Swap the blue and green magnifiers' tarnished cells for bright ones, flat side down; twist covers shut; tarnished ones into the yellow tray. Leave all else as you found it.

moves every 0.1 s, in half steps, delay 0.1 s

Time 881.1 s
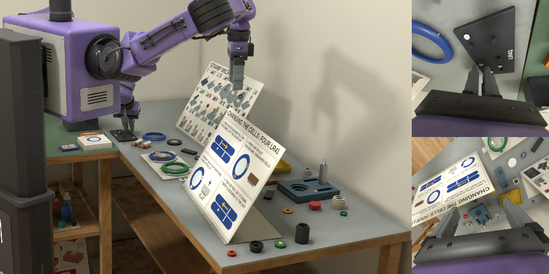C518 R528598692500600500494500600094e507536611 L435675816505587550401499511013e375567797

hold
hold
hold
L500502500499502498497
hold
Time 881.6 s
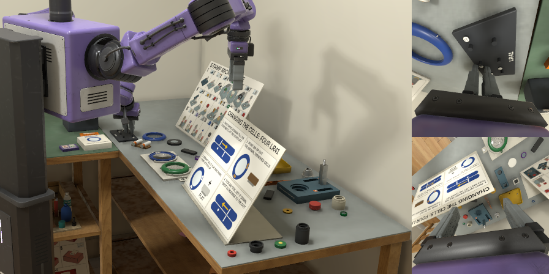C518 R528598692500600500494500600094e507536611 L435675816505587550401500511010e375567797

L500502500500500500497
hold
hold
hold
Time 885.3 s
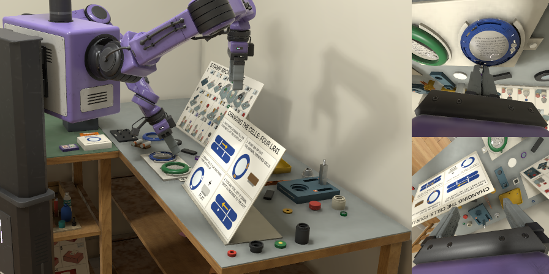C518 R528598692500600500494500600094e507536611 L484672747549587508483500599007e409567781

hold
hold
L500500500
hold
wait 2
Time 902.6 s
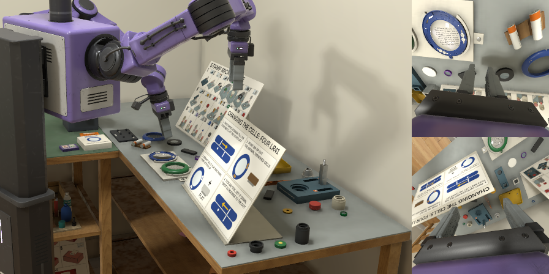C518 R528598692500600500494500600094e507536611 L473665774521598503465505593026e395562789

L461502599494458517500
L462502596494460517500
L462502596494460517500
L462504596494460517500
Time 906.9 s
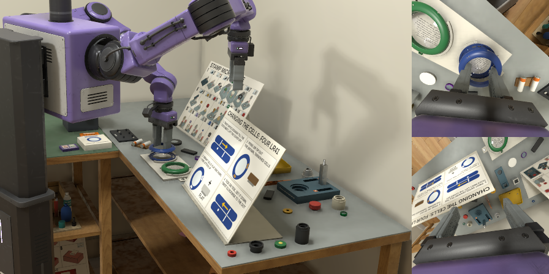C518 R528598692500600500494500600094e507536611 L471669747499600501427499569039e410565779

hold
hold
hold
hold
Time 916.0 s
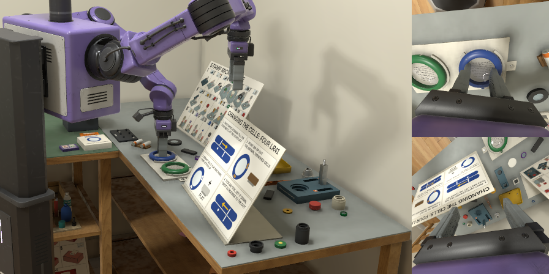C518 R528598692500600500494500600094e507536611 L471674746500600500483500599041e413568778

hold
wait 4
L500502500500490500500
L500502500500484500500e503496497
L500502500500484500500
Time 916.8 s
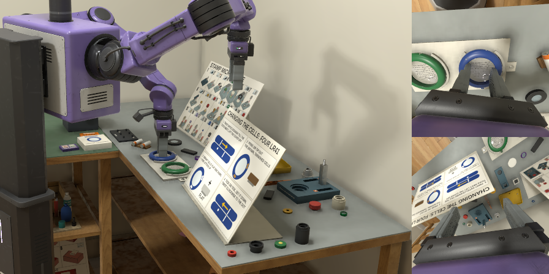C518 R528598692500600500494500600094e507536611 L471674746500600500479500598041e413568777

hold
hold
hold
L500502500500498500490
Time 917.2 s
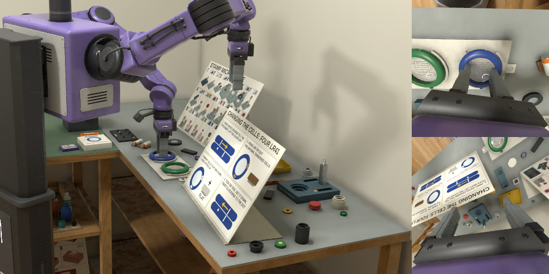C518 R528598692500600500494500600094e507536611 L471674746500600500476500597041e413568777

L500502500500498500490
L501502502501500502494
L501500502500500500500
hold
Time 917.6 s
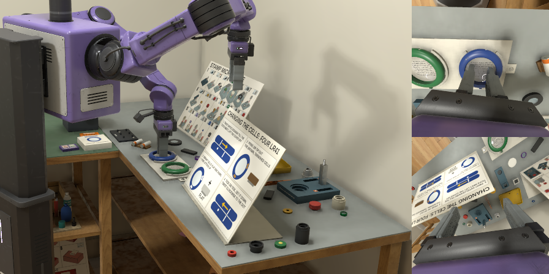C518 R528598692500600500494500600094e507536611 L471675746500600500475500597027e414568777

hold
hold
L500484500
L500466500
L500450500
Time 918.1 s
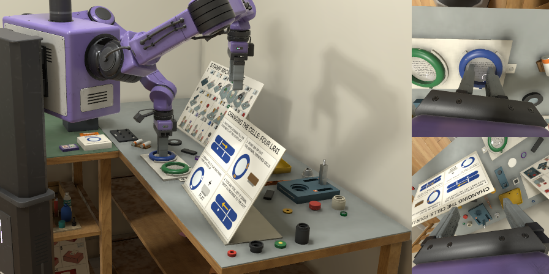C518 R528598692500600500494500600094e507536611 L471674746500600500475500597027e413566777

L502448493
L516462459
L535480420
L549494389
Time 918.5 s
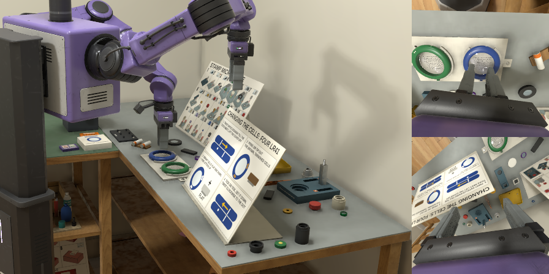C518 R528598692500600500494500600094e507536611 L473666743500600500475500597027e414563775

L552502379
L547514389
L539522408
L524522441
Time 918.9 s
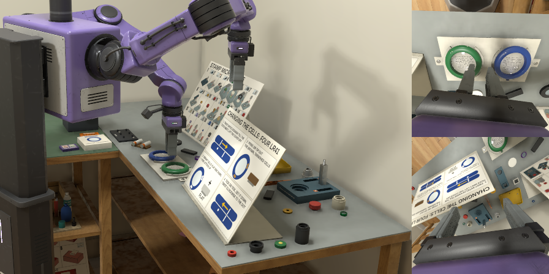C518 R528598692500600500494500600094e507536611 L481667723499600500475500597027e425567763

hold
hold
hold
hold
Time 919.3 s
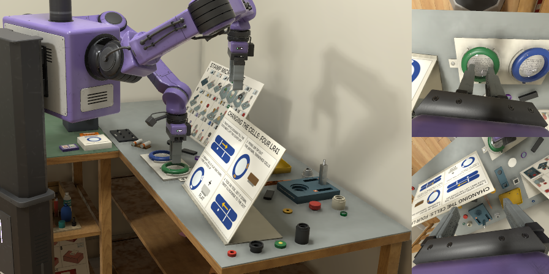C518 R528598692500600500494500600094e507536611 L484669718500600500475500597027e427569760

hold
L500510500
L500520500
L500530500
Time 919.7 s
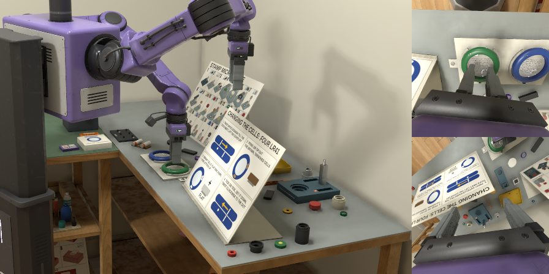C518 R528598692500600500494500600094e507536611 L484669718500600500475500597027e427570760

L500530500
L501522502
hold
hold
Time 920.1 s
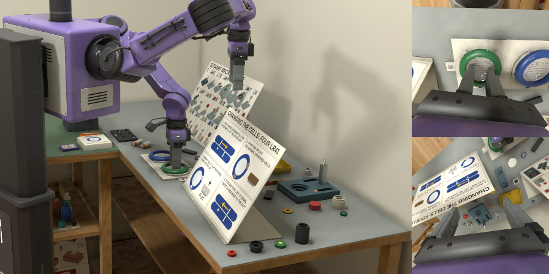C518 R528598692500600500494500600094e507536611 L484674718500600500475500597027e427573759

hold
L500498500500500500515
hold
hold
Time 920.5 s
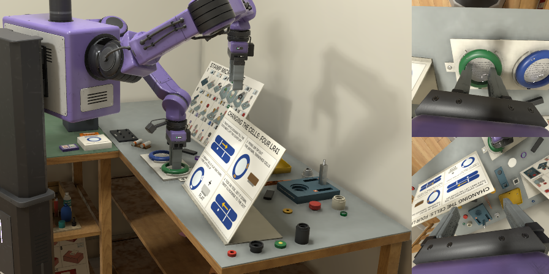C518 R528598692500600500494500600094e507536611 L484674718500600500475500597039e427573759

L500500500
L500500500500496500500
L500500500500476500500
L500500500500452500500
L500500500500434500500
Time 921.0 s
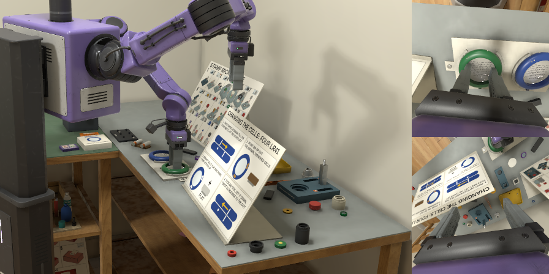C518 R528598692500600500494500600094e507536611 L484674718500600500464500593039e427573759

L499500503500426500500
L499500503500424500500e502496499
L499500503500428500500
L498500501500450500500
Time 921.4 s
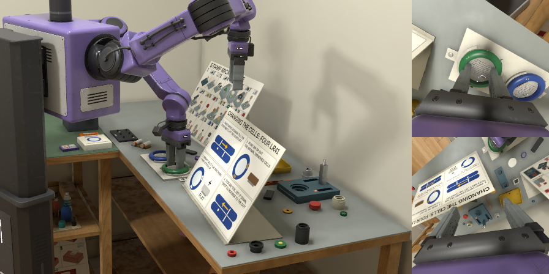C518 R528598692500600500494500600094e507536611 L484674718500600500428500569039e427573759

L500500500500474500500
hold
hold
hold
L498500501500502500500
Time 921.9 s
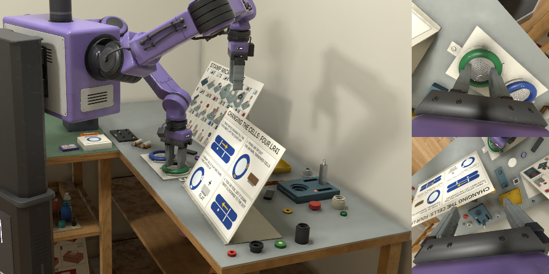C518 R528598692500600500494500600094e507536611 L484674718500600500422500562039e427573759

L498500501500510500500
L498500501500510500500
hold
L500498500
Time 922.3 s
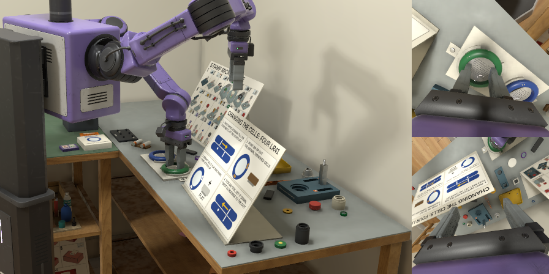C518 R528598692500600500494500600094e507536611 L484674718500600500425500566039e427573759

L500496500
L500494500
L498490501
L498486501
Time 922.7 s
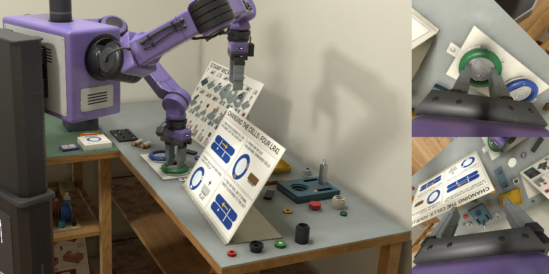C518 R528598692500600500494500600094e507536611 L484674718500600500425500566039e427573759

L500482500
L500486500
hold
hold
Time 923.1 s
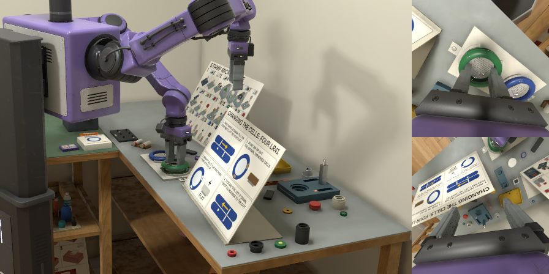C518 R528598692500600500494500600094e507536611 L484671718500600500425500566039e427571760

hold
L495472519
L488450546
L479450579
L470472604
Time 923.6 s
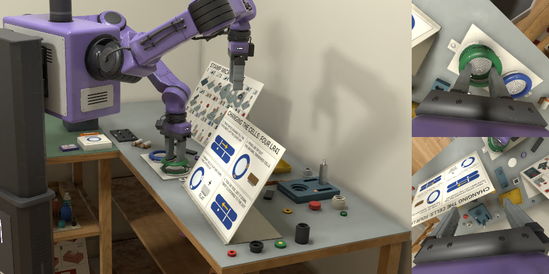C518 R528598692500600500494500600094e507536611 L483666722500600500425500566039e423566765

L465490621
L465498625501500502500
L467500624
L467500624
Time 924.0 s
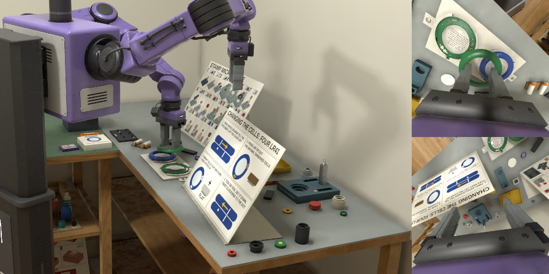C518 R528598692500600500494500600094e507536611 L477664742500600500425500566039e413563777

L465500625
L465500625
L465500625
L465500625
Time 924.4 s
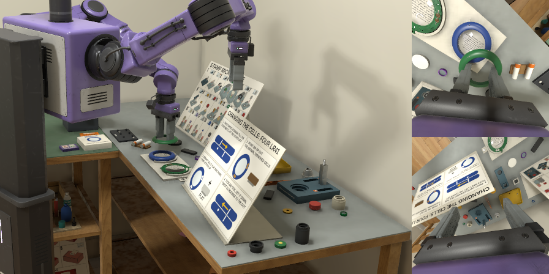C518 R528598692500600500494500600094e507536611 L471664764500600500425500566039e403563785

L465500625
L465500625
L465500625
L466502623
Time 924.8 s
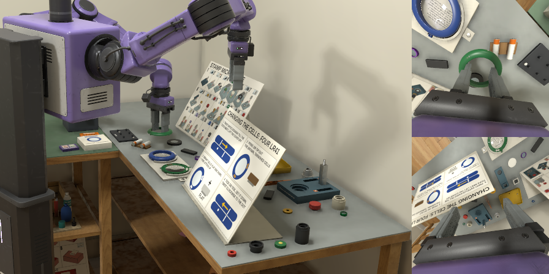C518 R528598692500600500494500600094e507536611 L465664785500600500425500566039e394564790

L470516610
L475532591
L485552560
L493562531
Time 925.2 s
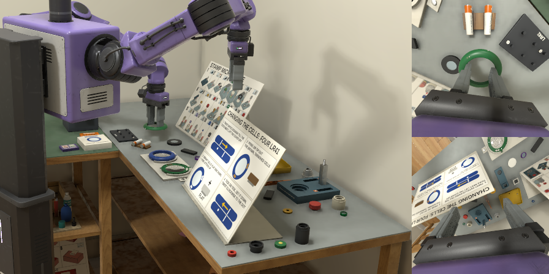C518 R528598692500600500494500600094e507536611 L460667804500600500425500566039e390569792

L497560510
L500548500
L500526500
L500512500
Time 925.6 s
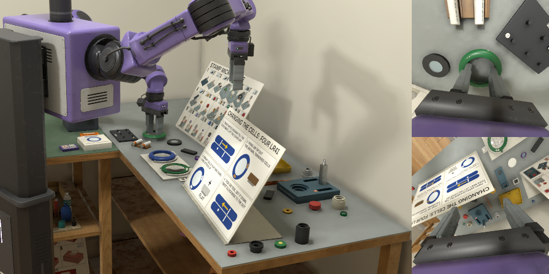C518 R528598692500600500494500600094e507536611 L460676806500600500425500566039e392574792

hold
hold
L499500498500500500490
L499500498500500500490
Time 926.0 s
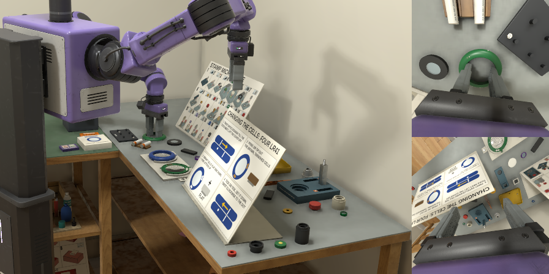C518 R528598692500600500494500600094e507536611 L460678806500600500425500566034e392575792

hold
hold
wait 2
L501472502
L501446497500498500540
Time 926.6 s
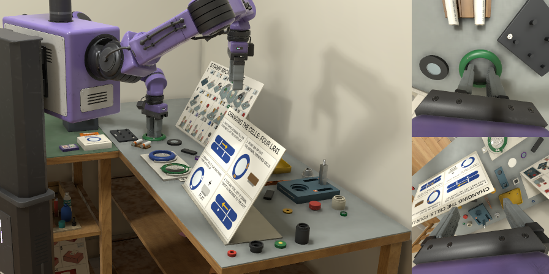C518 R528598692500600500494500600094e507536611 L460677806500600500425500566029e392574792

L506430483500488500540
L511438461500474500540
L522458436500454500532e513460490
L529480416500438500500
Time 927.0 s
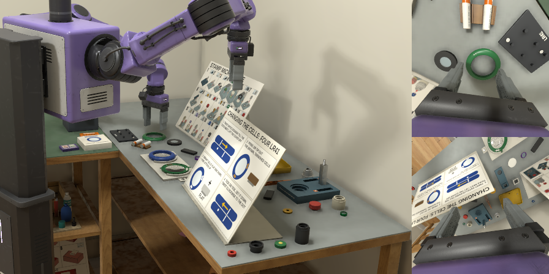C518 R528598692500600500494500600094e507536611 L461667802500600500419500559085e390568792

L534494401498428501500
L535500398498426501500
L535500396500426500500
L533500397500426500500
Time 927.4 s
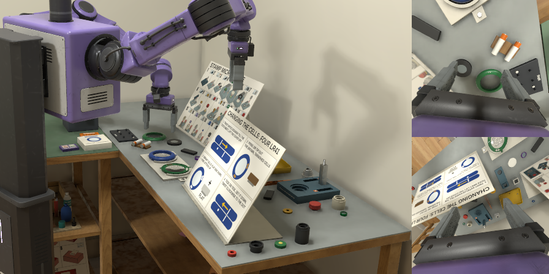C518 R528598692500600500494500600094e507536611 L467665786500600500402500521094e396564789

L535500396500424500500
L535500396499424498500
L535500396500424500500
L535500398500426500500
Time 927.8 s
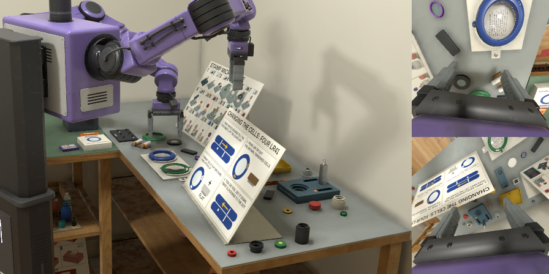C518 R528598692500600500494500600094e507536611 L474666766500600500404500471094e406564783

L535498398500426500500
L535500398499424498500
L535498398499424498500
L535500396499424498500
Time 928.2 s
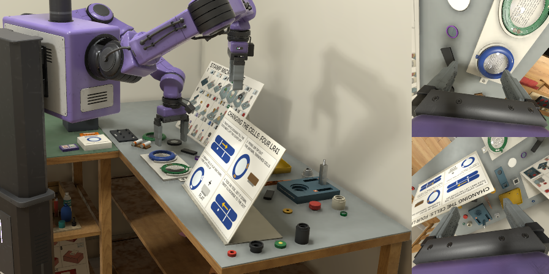C518 R528598692500600500494500600094e507536611 L480665749500600500427500432094e414566776

L535500396500426500500
L535500396500426500500e549508438
L534500399500426500500e546512437
L534502401499426498500e544516436
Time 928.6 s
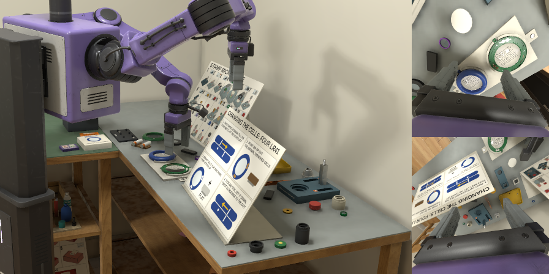C518 R528598692500600500494500600094e507536611 L486666731499600500463500407094e423568766

L529520414499436498500
L523536433499450498500
L513534461500470500500
L506520483
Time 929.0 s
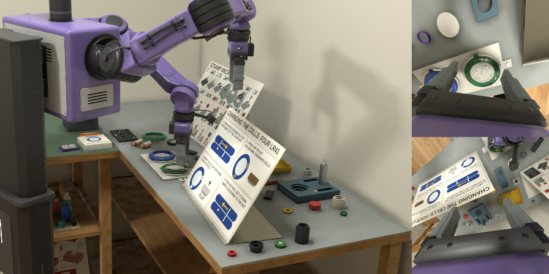C518 R528598692500600500494500600094e507536611 L490670718499600500495500400094e428573756

hold
hold
hold
L500510500
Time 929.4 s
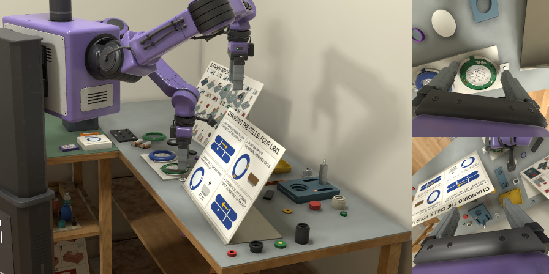C518 R528598692500600500494500600094e507536611 L490671718500600500497500400094e429574756

L500522500
L500528500
L500524500
L498516501
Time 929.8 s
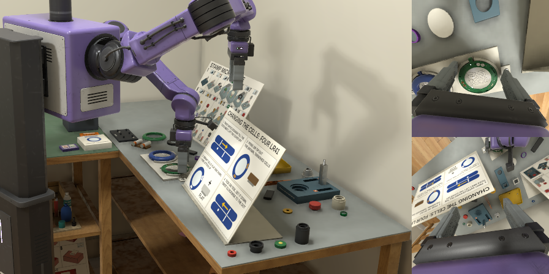C518 R528598692500600500494500600094e507536611 L491675717500600500496500400094e429577755

L494508502
L486502503
L477500502
L470498501
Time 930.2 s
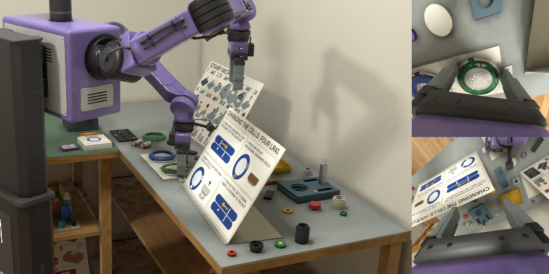C518 R528598692500600500494500600094e507536611 L489676718500600500496500400094e428577756

L470500501
L475500501
L483502500
L491502499
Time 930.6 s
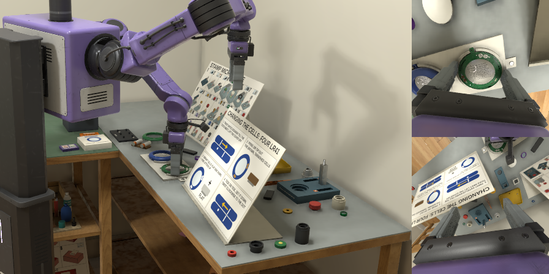C518 R528598692500600500494500600094e507536611 L484676718500600500496500400094e427575759

L496502500
L498502501500500500500
hold
L498502501
L498502501500500500486
hold
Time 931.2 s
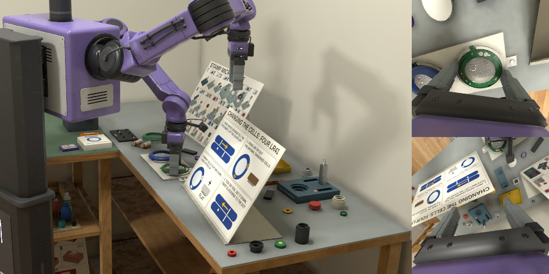C518 R528598692500600500494500600094e507536611 L484676718500600500496500400094e427575759

L498502501
hold
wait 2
R477510530510490505460e515526501 L500488500
R454520559523480510460e531552503 L498470501
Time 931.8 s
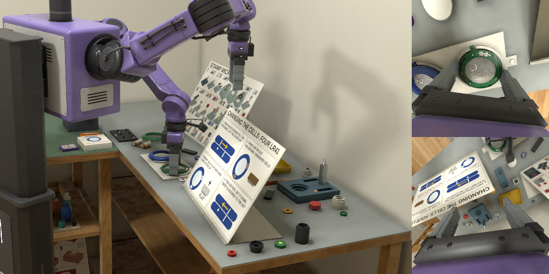C518 R528598692500600500494500600093e508536611 L484676718500600500496500400090e427575759

R437530580531472514460e537562507 L500438504499502498500
R433530586536472514476 L495414510496504495500
R429528588537470513500 L491406527489508487500
R427526588538470515500 L485410544481512478500
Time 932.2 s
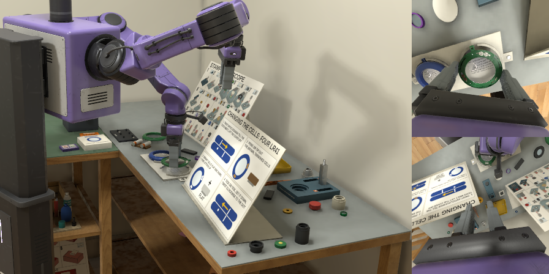C518 R519602703492599514481485597030e512543612 L484667718502600499495500400090e425569762

R427526588538470515500 L482422559476518471500
R427528588536470516500 L482430563472520468500
R429528588538470515500 L482436563472520468500
R428526586538470515500 L482438563472518468500
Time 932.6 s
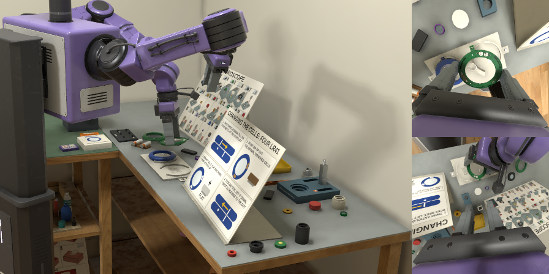C518 R506607720478592534465460585030e517548619 L481652728518597484484487402090e406562782

R428526586538470515500 L481438561474518467500
R428524584538470515500 L479438562474520465500
R428524586538470515500 L477438563474520465500
R432524580536472516500 L478438564472520466500
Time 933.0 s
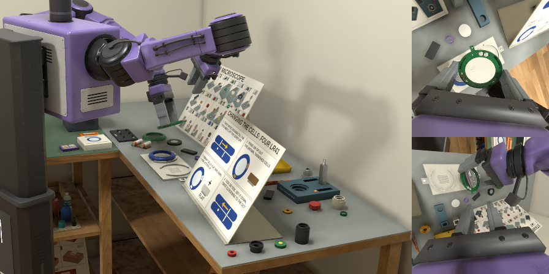C518 R493612735463580547456441567030e520552628 L477641739534588467469477408090e385565794

R452516558526482511500 L480436564472520468500
L480440559475518469500
R492502507507498502500 L486456542482512477500
hold
